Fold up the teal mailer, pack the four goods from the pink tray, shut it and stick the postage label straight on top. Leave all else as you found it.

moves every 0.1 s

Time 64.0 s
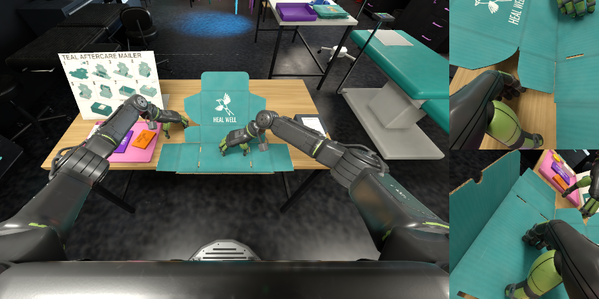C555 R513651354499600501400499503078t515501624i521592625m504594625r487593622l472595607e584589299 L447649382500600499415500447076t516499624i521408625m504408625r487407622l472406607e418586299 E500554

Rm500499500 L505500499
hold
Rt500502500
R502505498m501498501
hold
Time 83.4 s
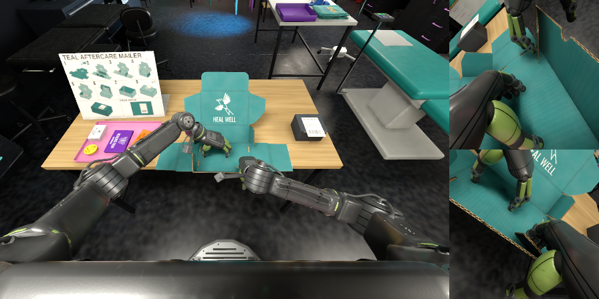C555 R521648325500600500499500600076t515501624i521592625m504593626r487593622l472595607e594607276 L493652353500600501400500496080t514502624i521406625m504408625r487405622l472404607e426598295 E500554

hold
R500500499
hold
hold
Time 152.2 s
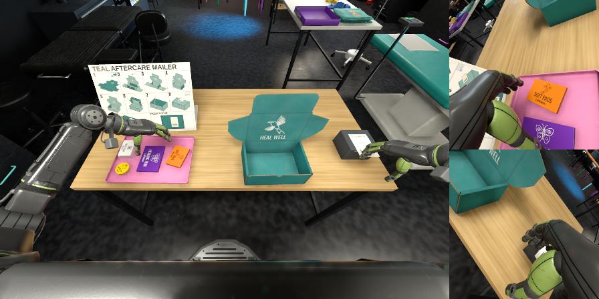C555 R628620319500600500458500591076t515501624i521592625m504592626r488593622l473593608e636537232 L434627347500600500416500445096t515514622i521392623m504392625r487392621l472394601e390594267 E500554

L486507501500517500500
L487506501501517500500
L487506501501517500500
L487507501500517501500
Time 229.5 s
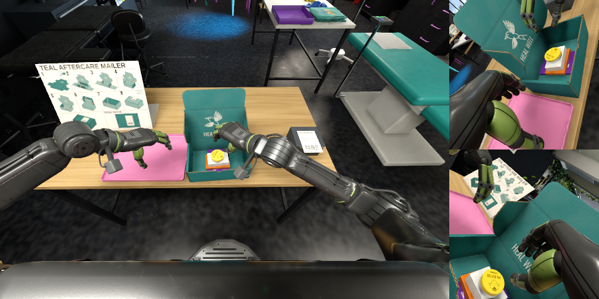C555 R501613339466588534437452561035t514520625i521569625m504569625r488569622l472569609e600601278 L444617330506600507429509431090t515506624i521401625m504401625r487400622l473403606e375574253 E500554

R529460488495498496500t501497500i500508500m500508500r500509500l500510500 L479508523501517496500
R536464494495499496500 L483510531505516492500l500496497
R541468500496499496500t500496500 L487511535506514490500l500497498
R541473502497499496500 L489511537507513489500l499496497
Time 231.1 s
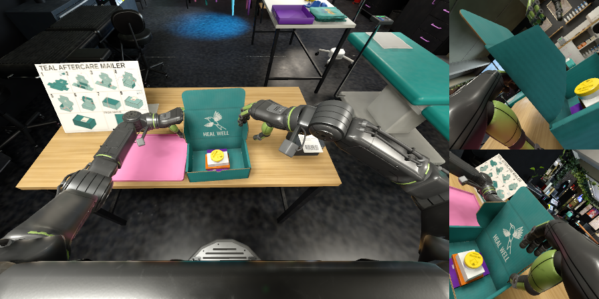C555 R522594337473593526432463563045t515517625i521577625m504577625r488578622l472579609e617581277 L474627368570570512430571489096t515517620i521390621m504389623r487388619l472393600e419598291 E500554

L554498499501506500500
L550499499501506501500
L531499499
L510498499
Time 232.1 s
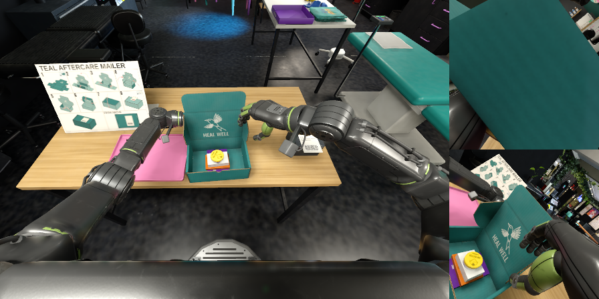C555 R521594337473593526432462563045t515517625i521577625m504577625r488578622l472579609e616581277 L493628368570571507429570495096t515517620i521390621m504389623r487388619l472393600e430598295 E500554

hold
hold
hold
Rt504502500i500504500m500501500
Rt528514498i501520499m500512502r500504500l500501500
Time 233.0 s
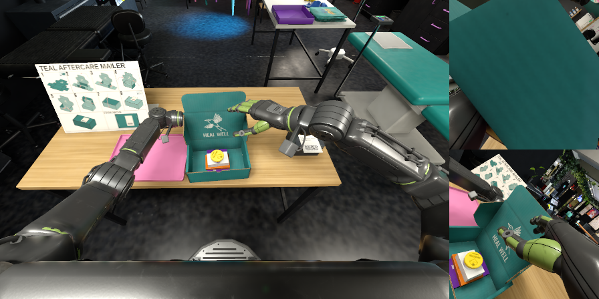C555 R521594337473593526432462563046t574574595i526636605m504634619r484623615l465602602e616581277 L493628368570571507429570495096t515517620i521390621m504389623r487388619l472393600e430598295 E500554

Rt485528480i501507493m500515488l496517487
Ri501504496m500508492r499509492l498508493
Rt493504499m500507493r499505495l498505495
R493495496499503500500m500504495r499504496l499504496 L500498495
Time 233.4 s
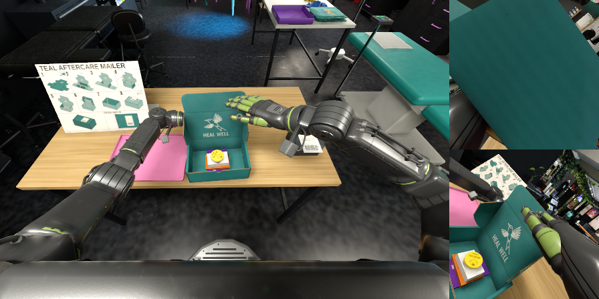C555 R521594337473593526432462563030t558603575i527643597m504652604r483643600l461621587e616581277 L493628368570571507429570495096t515517620i521390621m504389623r487388619l472393600e430598295 E500554

R481488490496510500500 L500499490501500499500
R471482487495515499500r500501499 L499499489
R467480487495516499500t501500500 L498499493
R467480488495516499500
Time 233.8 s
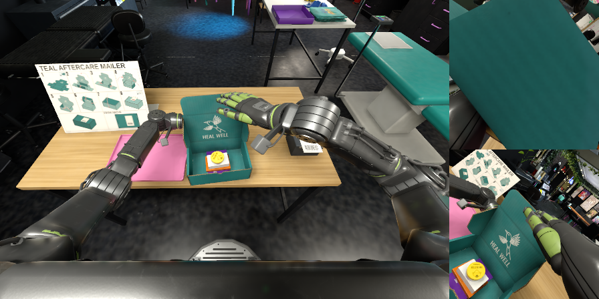C555 R511588332478594524445467577030t556604574i527643597m504653602r482645598l460623585e603585290 L493627366571570508430571495096t515517620i521390621m504389623r487388619l472393600e428601292 E500554

R467480488494516500500
R471482498493514499500t499500500
R476488516492511498500
R483498528491507499500t498501500
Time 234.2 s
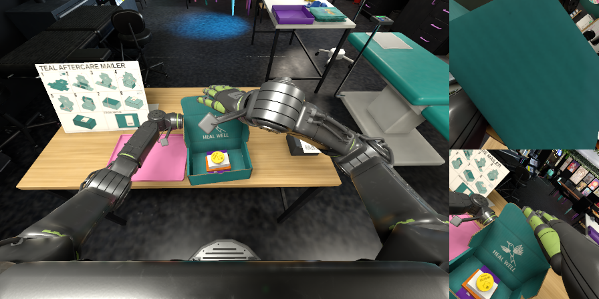C555 R499581333484597518462477590030t557603574i527643597m504653602r482645598l460623585e581581305 L493627365571570508430571495096t515517620i521390621m504389623r487388619l472393600e428601292 E500554

R492510533492503499500
R498513527495500500500
R501507512t499500500
hold
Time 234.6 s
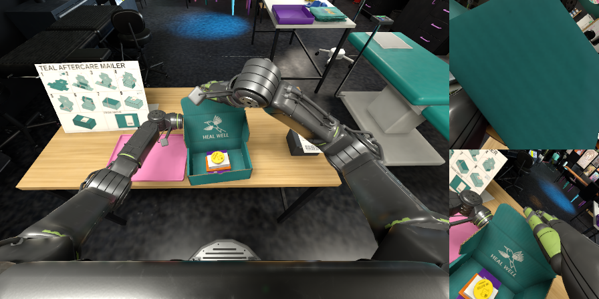C555 R497585343484598510464485592029t555604574i527643597m504653602r482645598l460623585e578581305 L493628365571570508430571495096t515517620i521390621m504389623r487388619l472393600e428601292 E500554

R501499499501500500500
Rt501500500
hold
hold
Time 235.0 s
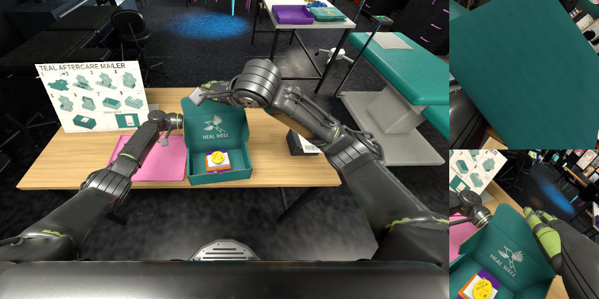C555 R497585343485598510464485592030t556604574i527643597m504653602r482645598l460623585e578581305 L493627365571570508430571495096t515517620i521390621m504389623r487388619l472393600e428601292 E500554

hold
Rt501500500 L501499498
R501499498 L501499498
Rt499500500
R501499499t497501500 L501498499
Rt496501500
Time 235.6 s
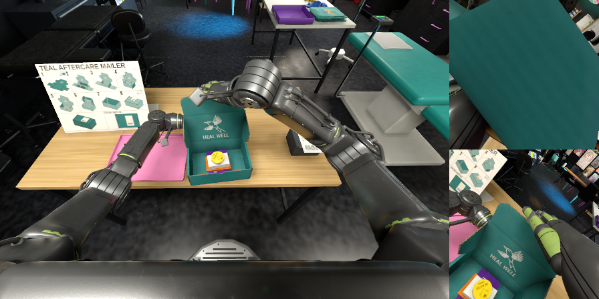C555 R497585343485598510464485592030t556604574i527643597m504653602r482645598l460623585e578581305 L493627365571570508430571495096t515517620i521390621m504389623r487388619l472393600e428601292 E500554

R501499498t499500500e503496501
R501503490502500500500e505501498 L501499497502500501500
R502507482505500500500 L501499495503500501500
R503509478506500501500 L500499495
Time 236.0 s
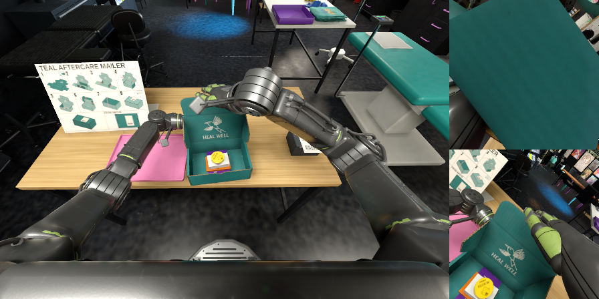C555 R497587340484598514464482592030t555604574i527643597m504653602r482645598l460623585e580582304 L493627365570571509429571497096t515517620i521390621m504389623r487388619l472393600e428602291 E500554

R503509478506500501500 L500499497501499500500
R502512480508500500500
R502515482511500500500
R501517485514500501500i500500499
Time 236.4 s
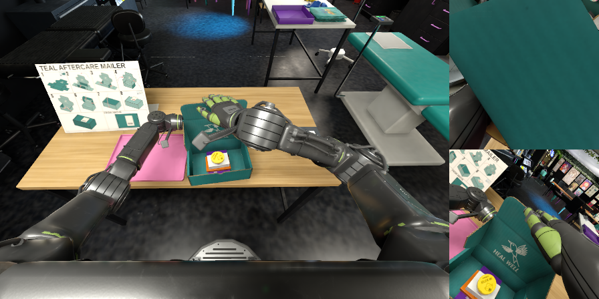C555 R498591333484596524465471589030t555604574i527644596m504653602r482645598l460624584e584588300 L493628364570571510429571497096t515517620i521390621m504389623r487388619l472393600e427602291 E500554

R501518488517500501500
R501518490518500501500i500499501l500498502
R501516492516500501500
R500511494509499501500
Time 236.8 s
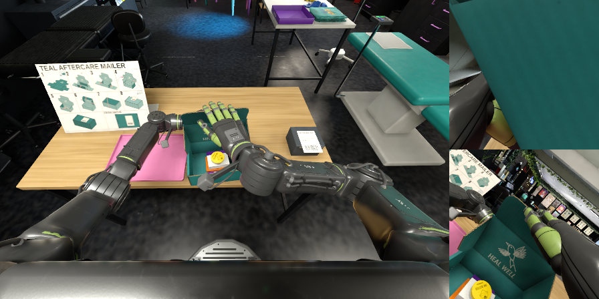C555 R498598329481584550466447577030t555604574i527645595m504653602r482645598l460624583e588596292 L493628365570571510429571497096t515517620i521390621m504389623r487388619l472393600e427602291 E500554

R500505497503499500500i500498503l501497503
hold
R499502500i500497503
R499503500500500500500l501497503
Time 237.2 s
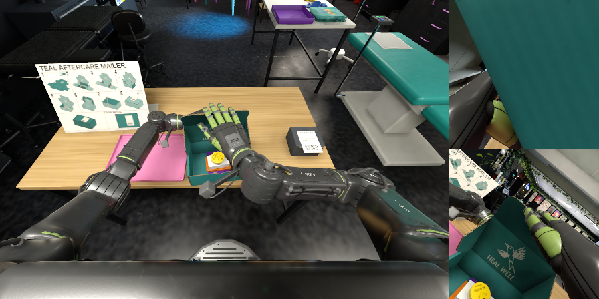C555 R499599329481582553466444575030t555604574i526644596m504653602r482645598l460623584e589597290 L493628365570571510429571497096t515517620i521390621m504389623r487388619l472393600e427602291 E500554

R500510500506500500500i500497503
R500517500512500501500l501497503e508509486
R500520500514500501500i501497503l501498503
R500522501515500501500i501497504l501496505
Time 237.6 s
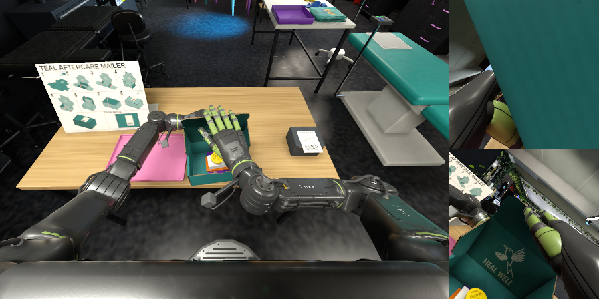C555 R498602330479572566467431565030t555604574i526644595m504653602r482645597l460624583e592600286 L493627365570571510429571497096t515517620i521390621m504389623r487388619l472393600e427602291 E500554

R500523503515500500500l501495506
R500524504514500500500i501497505l501497504 L500499500
R499529506512500500500i501495507
R499534507511500500500i501495507m500499501e498508490
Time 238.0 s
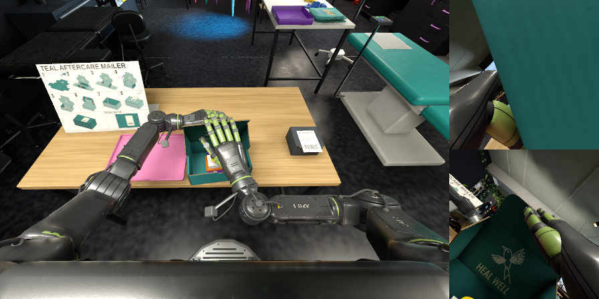C554 R498607331478554581469417547032t555604574i527648592m504654601r482646596l460626581e594605279 L493627365570571510429571497096t515517620i521390621m504389623r487388619l472393600e427602292 E500554

R499537508508500499500m500499502l501495506e495507494
R498534510506500499500i501494507m500500501l501495506e493506497
R498529512504500500500l501496505
R499525513503500500500i501495505l501497504
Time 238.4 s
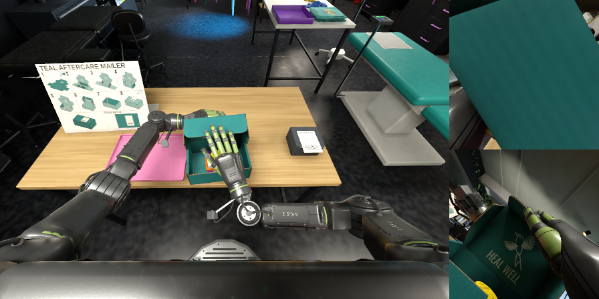C555 R498621334477542588470411534030t555604574i527643598m504653602r482645597l460621587e591608276 L493627365570571510429571497096t515517620i521390621m504389623r487388619l472393600e427602291 E500554

R499523514502500499500
R499520513502500499500i500497503l501497503
R500512508i499498502l500500499
R500504503l500501499
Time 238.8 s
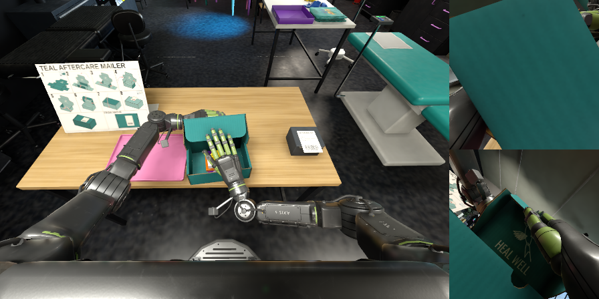C555 R497629339477538590470410531029t555604574i528641599m504653602r482645597l461619589e588610276 L493627365570571510429571497096t515517620i521390621m504389623r487388619l472393600e427602291 E500554

Ri499498501
Ri499498501l499502498
R501500498 L500499498501500500500
R502504489496500500500i499499502l499502498 L500499495507499500500t501501500
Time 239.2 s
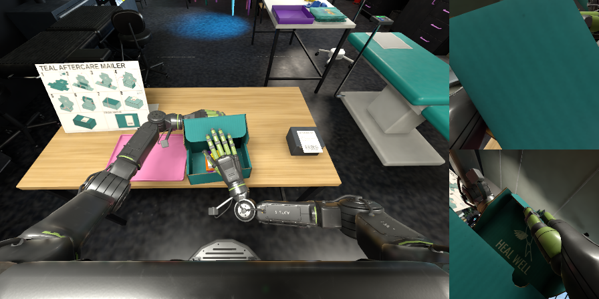C555 R497630339477539589470410531029t555604574i527642597m504653602r482645597l460622586e588610276 L493627364570571510429571498096t515517620i521390621m504389623r487388619l472393600e427602291 E500554

R503509478492499499500i499499502 L500499492512498501500e489509486
R504510472490498499500 L499500490515497502500e487510483
R503509473491498499500m500499501l500501498 L499501490514498501500
R502506484494499499500 L499501493509499500500
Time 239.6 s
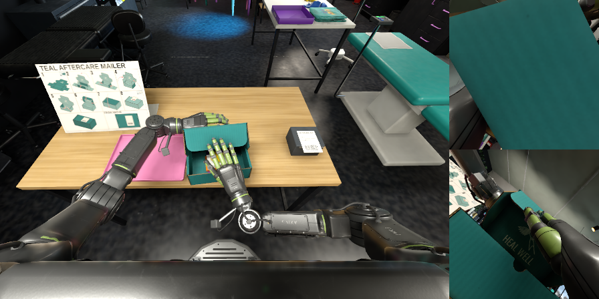C555 R499634329475549584468414541030t555604574i526642598m504655600r482645597l460623585e592610271 L493627362568569525428568509096t515518620i521390621m504389623r487388619l472393600e423606285 E500554

R501502495 L500501497504499500500t501500499
Rm501498502l500501499
Rr501499502 L500500499t501500499
R500501500 L500499498500499501500
